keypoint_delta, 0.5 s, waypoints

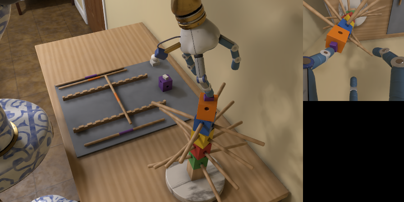R 145 441 559, 40 92 -4, 28 -8 96, 94, tips 0 -56 147, 48 28 147, -47 28 147. Base. Camera 807, 0 68 73, 100 0 0

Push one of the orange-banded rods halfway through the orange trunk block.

R498488497500503502503497510t500500500i500500500m500500500 B500500500
